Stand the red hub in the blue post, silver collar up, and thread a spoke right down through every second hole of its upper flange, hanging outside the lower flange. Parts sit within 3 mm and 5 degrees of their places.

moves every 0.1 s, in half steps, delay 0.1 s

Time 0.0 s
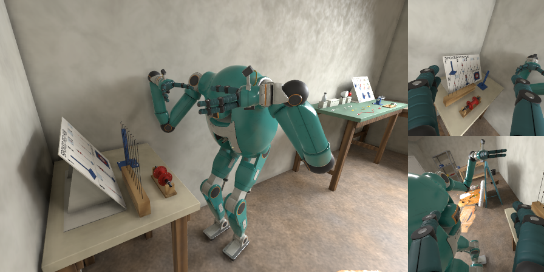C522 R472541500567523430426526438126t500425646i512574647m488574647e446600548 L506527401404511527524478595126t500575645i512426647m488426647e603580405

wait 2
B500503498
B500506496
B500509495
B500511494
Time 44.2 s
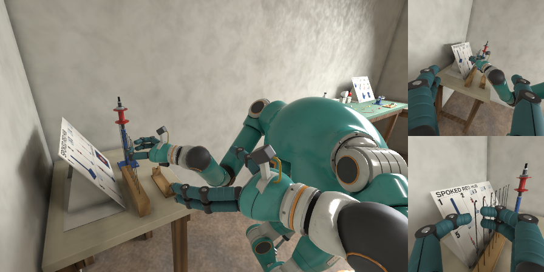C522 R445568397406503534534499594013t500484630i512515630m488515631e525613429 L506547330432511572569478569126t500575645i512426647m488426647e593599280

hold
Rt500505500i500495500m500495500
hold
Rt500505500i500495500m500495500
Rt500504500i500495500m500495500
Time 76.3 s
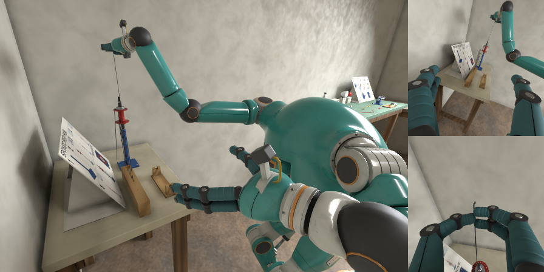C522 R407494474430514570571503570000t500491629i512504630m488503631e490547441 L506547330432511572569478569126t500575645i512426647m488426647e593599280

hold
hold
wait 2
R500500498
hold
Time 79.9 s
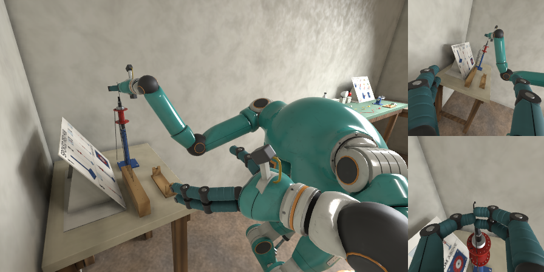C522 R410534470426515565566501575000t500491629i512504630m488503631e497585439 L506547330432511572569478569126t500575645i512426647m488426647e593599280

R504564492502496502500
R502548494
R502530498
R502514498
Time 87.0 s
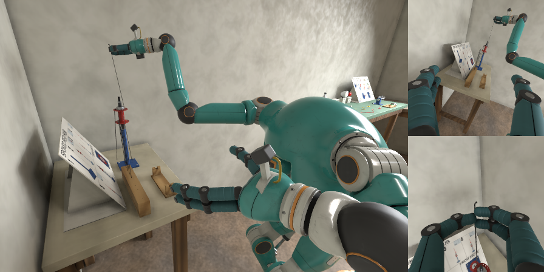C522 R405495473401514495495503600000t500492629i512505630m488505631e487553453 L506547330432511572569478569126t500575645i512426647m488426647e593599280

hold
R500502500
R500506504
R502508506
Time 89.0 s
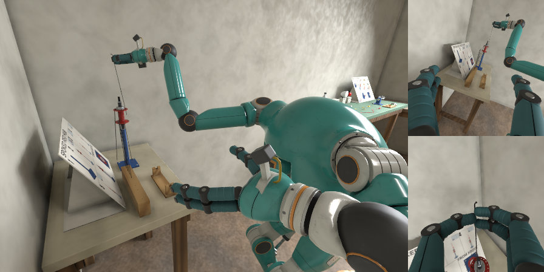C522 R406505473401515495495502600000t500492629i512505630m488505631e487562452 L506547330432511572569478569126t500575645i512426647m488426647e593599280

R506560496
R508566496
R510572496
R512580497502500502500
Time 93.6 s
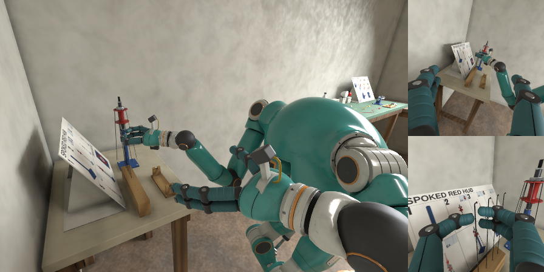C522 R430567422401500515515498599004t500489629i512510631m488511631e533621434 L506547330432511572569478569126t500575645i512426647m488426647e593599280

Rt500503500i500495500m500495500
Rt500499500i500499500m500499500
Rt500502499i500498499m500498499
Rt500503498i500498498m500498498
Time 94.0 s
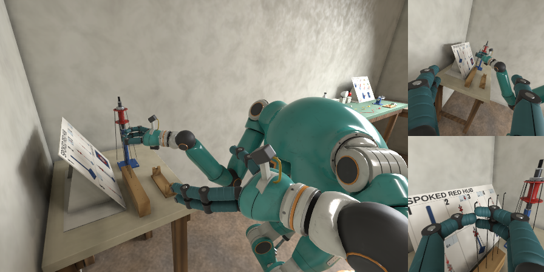C522 R430567422401500515515498599000t500492629i512506631m488506631e533621434 L506547330432511572569478569126t500575645i512426647m488426647e593599280

Ri500497498m500497498
Rt500503498
R500498500m500498499
R502492502498500500500t500502499i500498499
R506480504496500498500
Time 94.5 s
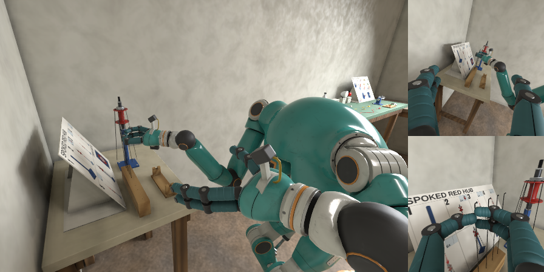C522 R430567422401500515515498599000t500493629i512505630m488505630e533621434 L506547330432511572569478569126t500575645i512426647m488426647e593599280

R506458504m500499499
R502438502
R502424504500498500500t500501499e457462486
R506418510500496500500e450458490
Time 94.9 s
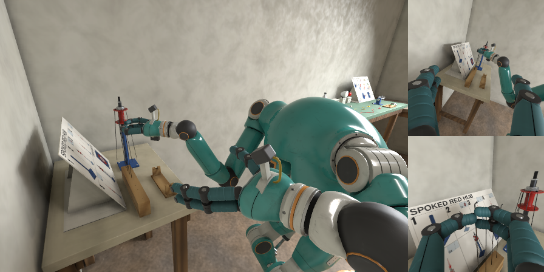C522 R431557422401501515515500599000t500493629i512505630m488506630e529617431 L506547330432511572569478569126t500575645i512426647m488426647e593599280

R509412524500490498500m500499500e444454497
R508410538500482496500i500499500e436448507
R496412548500478494500e425438518
R481416555500474494500
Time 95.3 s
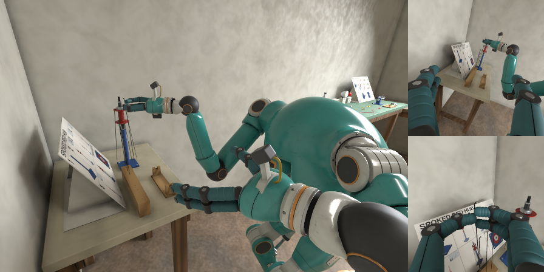C522 R432538428400503505505499600000t500492629i512505630m488505630e517607431 L506547330432511572569478569126t500575645i512426647m488426647e593599280

R471418559500472494500
R469420559500474496500
R469420557500474496500
R467420557502472494500
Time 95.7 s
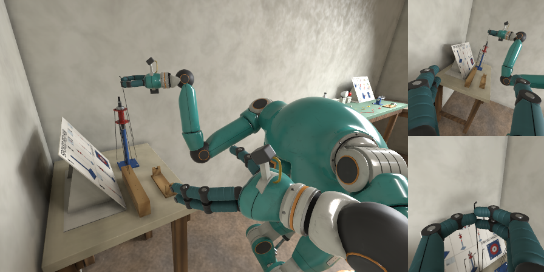C522 R425521440401507486486499599000t500492629i512505630m488505630e501591438 L506547330432511572569478569126t500575645i512426647m488426647e593599280

R467420559500472494500
R469422559500472494500
R469422561500472496500
R469426561500474496500
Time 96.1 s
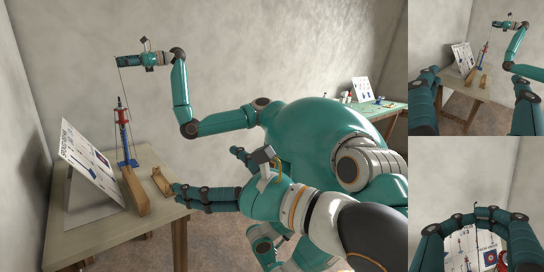C522 R418504452407512466465499594000t500492629i512505630m488505630e489569449 L506547330432511572569478569126t500575645i512426647m488426647e593599280

R467446567500476496500
R467470570500480496500
R465490560500488498500
R466500542500494500500
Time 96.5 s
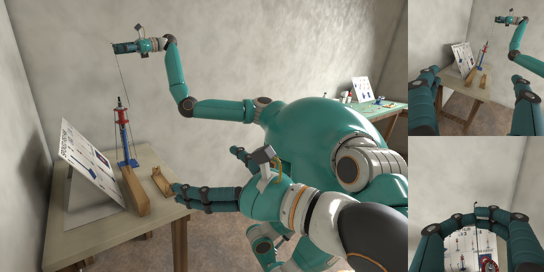C522 R411494466414515451450500587000t500492629i512505630m488505630e486549463 L506547330432511572569478569126t500575645i512426647m488426647e593599280

R469506525
R475506515500500500500
hold
hold
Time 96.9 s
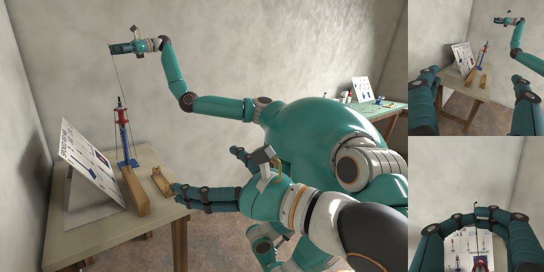C522 R405495471415515449448500586000t500492629i512505630m488505630e486545469 L506547330432511572569478569126t500575645i512426647m488426647e593599280

R500500500
hold
hold
R500504498
R500506496
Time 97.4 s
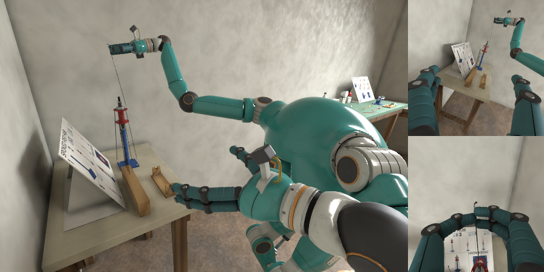C522 R405495471415515449449500586000t500492629i512505630m488505630e486545469 L506547330432511572569478569126t500575645i512426647m488426647e593599280

R500508496
R500508498
R500508498
R500510500
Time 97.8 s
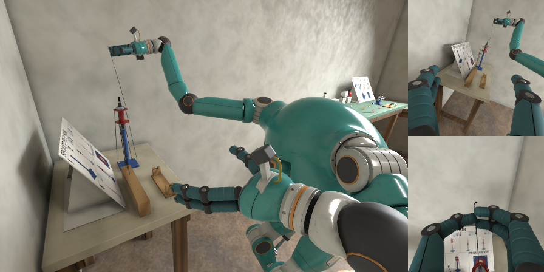C522 R405496470415515449449500586000t500492629i512505630m488505630e486547468 L506547330432511572569478569126t500575645i512426647m488426647e593599280

R502510500
R502510500
R502508500
R500508500
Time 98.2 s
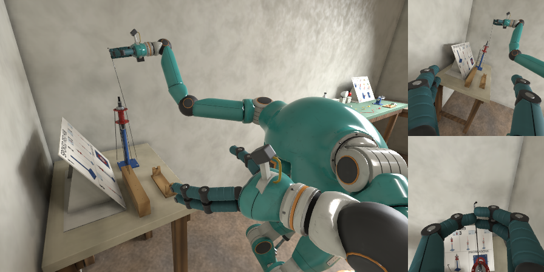C522 R405499470415515449449500586000t500492629i512505630m488505630e486549468 L506547330432511572569478569126t500575645i512426647m488426647e593599280

hold
R500502500
hold
hold
R502510502
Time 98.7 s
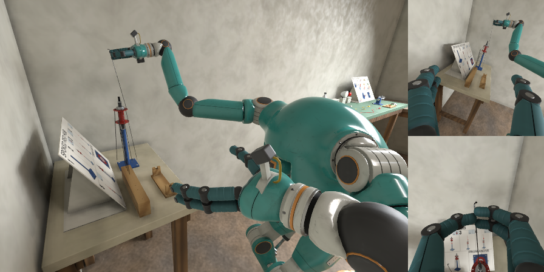C522 R405499470415515449449500586000t500492629i512505630m488505630e486550468 L506547330432511572569478569126t500575645i512426647m488426647e593599280

R502522504498498500500
R504538508496494500500
R506550510496492498500
R506556508498492498500
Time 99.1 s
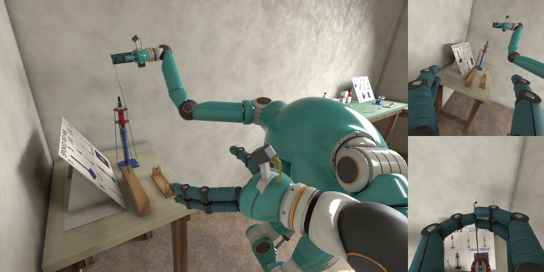C522 R406505471417514447446502584000t500492629i512505630m488505630e486554468 L506547330432511572569478569126t500575645i512426647m488426647e593599280

R506560504498492500500
R508566504498490500500
R508574504498490500500
R510580506498490502500
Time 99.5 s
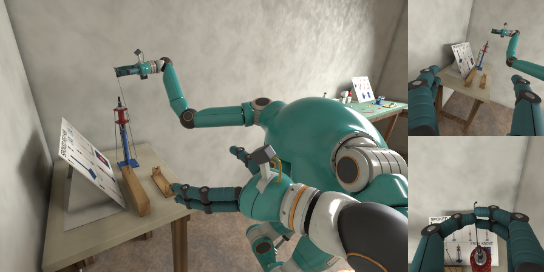C522 R408519473420514441441503581000t500492629i512505630m488505630e487564468 L506547330432511572569478569126t500575645i512426647m488426647e593599280

R512586507498488502500
R510582506498488500500
R508576504498488500500
R508568502498490502500e512540499
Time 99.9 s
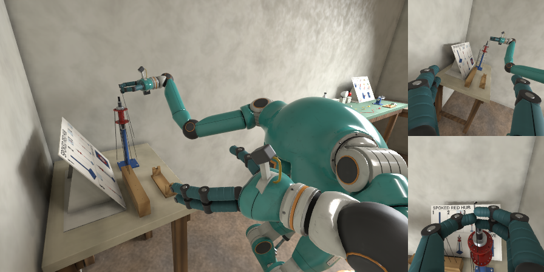C522 R410537474425512435435504576000t500492629i512505631m488505630e490577469 L506547330432511572569478569126t500575645i512426647m488426647e593599280

R508564502498490502500e512534497
R504548502
R502530502500496500500
R502514500
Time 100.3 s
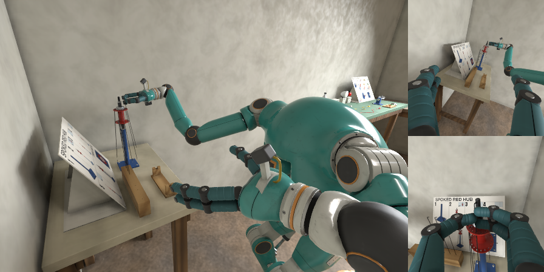C522 R412549474429511431431504572000t500492629i512505631m488505630e492584468 L506547330432511572569478569126t500575645i512426647m488426647e593599280

hold
R500500500
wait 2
R500498500t500501500
R498496500t500499500i500501500m500501500
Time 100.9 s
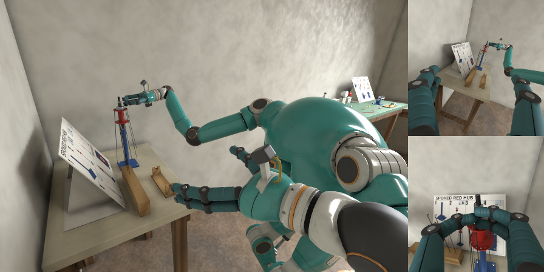C522 R412550474429511430430504571000t500492629i512505631m488505630e493585469 L506547330432511572569478569126t500575645i512426647m488426647e593599280

Rt500497500i500502500m500503500
R500496500500498502500t500496500i500504500m500504500
R498496502502496506500t500492500i500509500m500509500
R496498504505494512500t500487500i500515500m500514500
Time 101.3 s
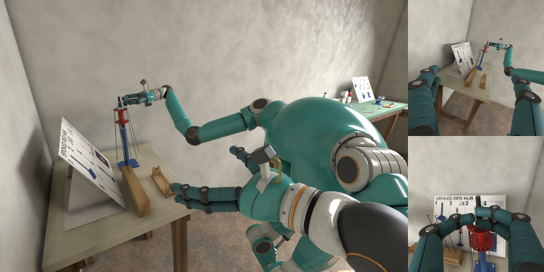C522 R412549474430510429429503571002t500489629i512508631m488508630e493585469 L506547330432511572569478569126t500575645i512426647m488426647e593599280

R490498502511488523500m500512500
R486498499515480531500t500493501
R482500491516478535500t500498500
R481502485516480535500
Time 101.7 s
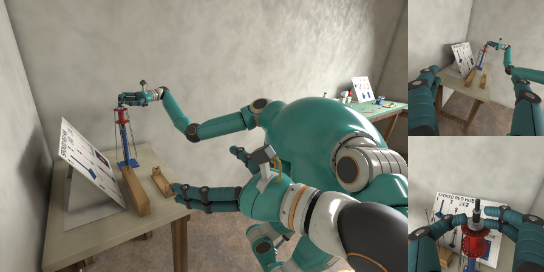C522 R410548474437504422423484562027t500477630i512521631m488521630e492583473 L506547330432511572569478569126t500575645i512426647m488426647e593599280

R483502483513484527500
R489502487507490518500
R494502494504496508500
hold
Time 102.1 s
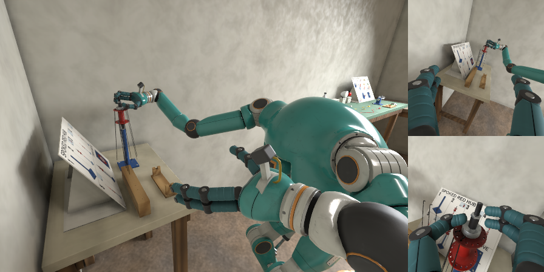C522 R407549471445500416421466551027t500477629i512522631m488522630e491579477 L506547330432511572569478569126t500575645i512426647m488426647e593599280

hold
R500500500500500500500
hold
Rt500506500i500496500m500496500
Rt500507500i500495500m500495500
Ri500495500m500495500
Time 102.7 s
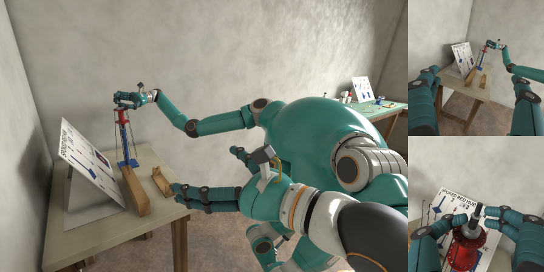C522 R407549471445500416421465551023t500480629i512520631m488520630e491579477 L506547330432511572569478569126t500575645i512426647m488426647e593599280

Rt500503500i500495500m500495500
Rt500502500i500495500m500495500
Rt500497500i500500499m500495500
Ri500501499m500495500
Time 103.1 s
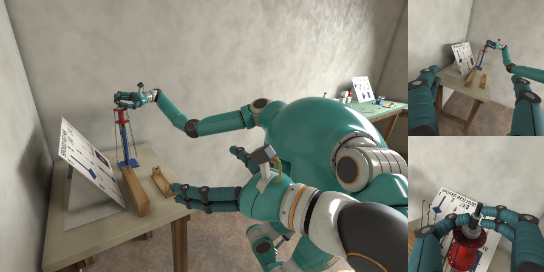C522 R407549471445500416421465551014t500483630i512516631m488514630e491579477 L506547330432511572569478569126t500575645i512426647m488426647e593599280

Rm500495500
Rm500495500
Rm500495500
Rt500503499i500499500m500499499
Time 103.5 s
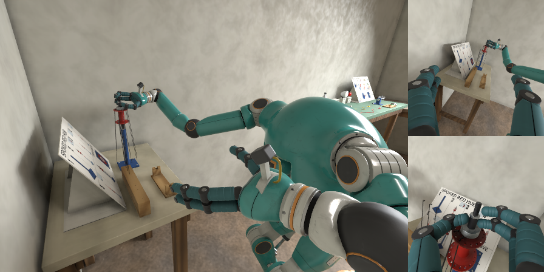C522 R407549471445500416421465551015t500480630i512517630m488509631e491579477 L506547330432511572569478569126t500575645i512426647m488426647e593599280

Rt500506498i500497499m500498498
Rt500509496i500495498m500496497
Rt500508496i500495497m500494496
Rt500508497i500495498m500493496
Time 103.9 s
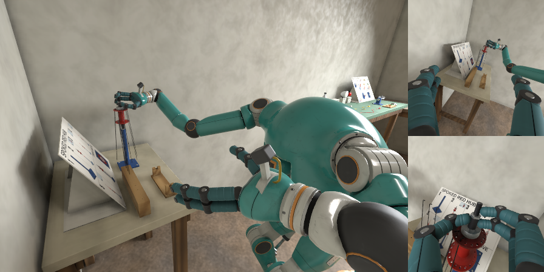C522 R406549471445500416421465551011t500484629i512514629m488509631e491579477 L506547330432511572569478569126t500575645i512426647m488426647e593599280

Rm500492496
hold
hold
R500500500500508500500
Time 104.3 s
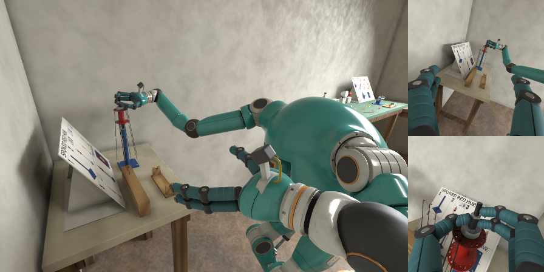C522 R407549471445500416421466551010t500484629i512514629m488509630e491579477 L506547330432511572569478569126t500575645i512426647m488426647e593599280

R500498500500516500500
R500496500500530500500
R500494500500542500500
R502496500500550500500e519552429
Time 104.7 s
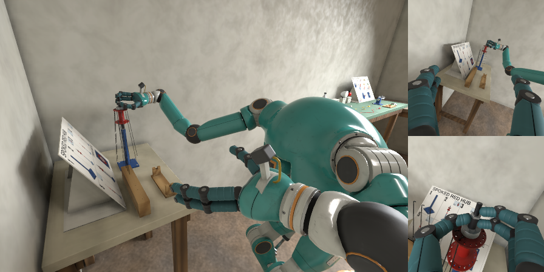C522 R406549471432501426431466563010t500484630i512514629m488508630e493584473 L506547330432511572569478569126t500575645i512426647m488426647e593599280

R502496498500556500500
R502498498500560500500
R502496498500560502500
R502498498500558502500e532522413
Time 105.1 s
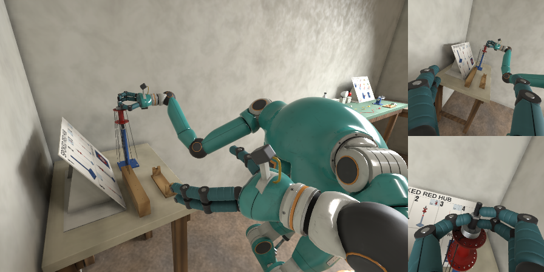C522 R406548472408501461463466586010t500484630i512513629m488508630e498595457 L506547330432511572569478569126t500575645i512426647m488426647e593599280

R502498498500558500500
R502496498500560500500
R500496498502560500500
R500496496502560500500
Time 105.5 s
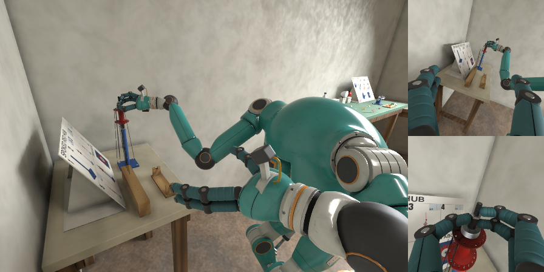C522 R406548473400500504504466594010t500484630i512513629m488508630e505598438 L506547330432511572569478569126t500575645i512426647m488426647e593599280

R500498496500558498500
R500498494500550498500
R498496494502542500500
R498498494502536500500
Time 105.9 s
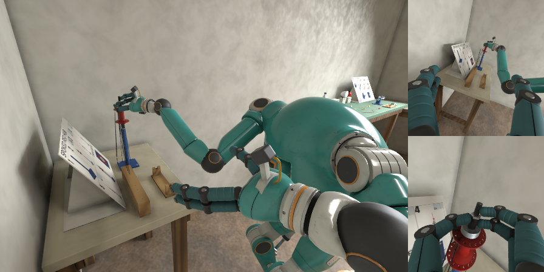C522 R407548474409500542540466585010t500484630i512513629m488508630e512590418 L506547330432511572569478569126t500575645i512426647m488426647e593599280

R498500494500534498500e506458468
R498502494500534498500e494482496
R498502498500534500500e485502515
R500500502500528500500
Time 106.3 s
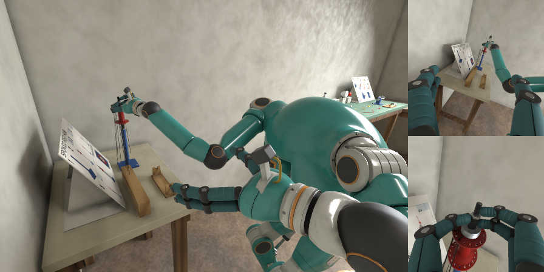C522 R406548473423500563559465573010t500484630i512513629m488508630e513582412 L506547330432511572569478569126t500575645i512426647m488426647e593599280

R502500502500522500500
R502500502500512500500
hold
hold
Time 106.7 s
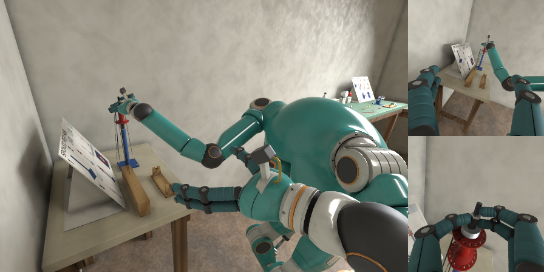C522 R407548474432500573569466564010t500484630i512513629m488508630e510583415 L506547330432511572569478569126t500575645i512426647m488426647e593599280

hold
R500496500500496500500
R500494500500492500500
R500496500500490500500
R502500500500492500500
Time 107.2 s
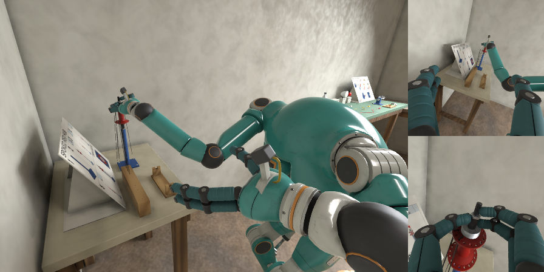C522 R407548474430500571567466566010t500484630i512513629m488508630e511583414 L506547330432511572569478569126t500575645i512426647m488426647e593599280

hold
R500500500
hold
hold
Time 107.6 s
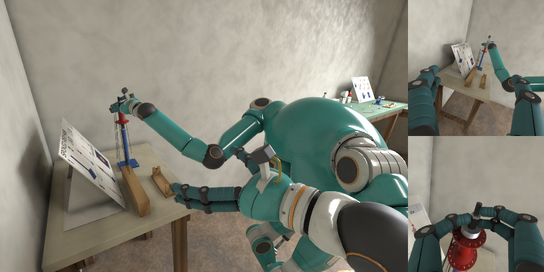C522 R407548474427500568564466568010t500484630i512513629m488508630e512583413 L506547330432511572569478569126t500575645i512426647m488426647e593599280

Rt500506496i500498499m500495497
R500498498t500502499i500499500m500498499
R500496498t500499500i500501500m500501500
R502496498t500498500i500502500m500502500
R508498492t500497500i500504500m500503500
R519502483500498500500t500496500i500505500m500504500
R533506470498498500500t500495500i500507501m500511500e531520481
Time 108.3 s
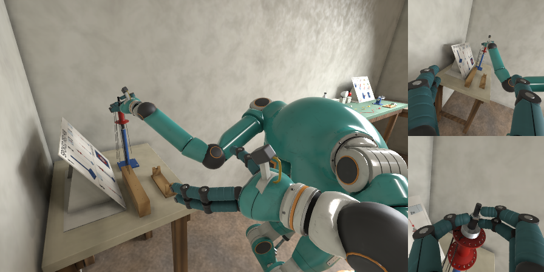C522 R407548473427500568564466568014t500481630i512515630m488510631e512583413 L506547330432511572569478569126t500575645i512426647m488426647e593599280

R550506456496498502500t500497500i500504501e541536484
R563508445492494506500e551550486
R573508435488490507500i500501500e559556489
R577508430488488509500e562556493
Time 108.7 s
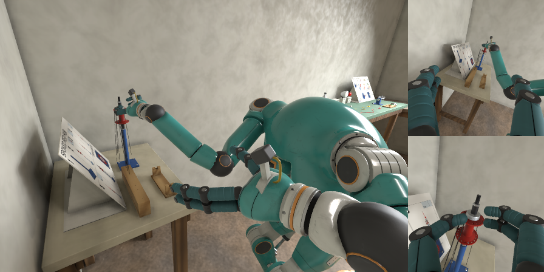C522 R417549464425501566563469572026t500477630i512521630m488520631e521590409 L506547330432511572569478569126t500575645i512426647m488426647e593599280

R575510429488488509500e560556501
R568516427486486509500e551558512
R558526423484486509500e543558524
R526542421484486509500e524556537
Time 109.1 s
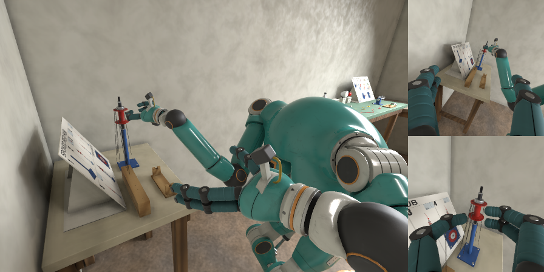C522 R433551448418502558557481580027t500477630i512521630m488521631e534602409 L506547330432511572569478569126t500575645i512426647m488426647e593599280

R494556426483486511500e504550550
R473562435486488509500e487542553
R466554448490490508500e480528551
R463538470492492504500e470516547
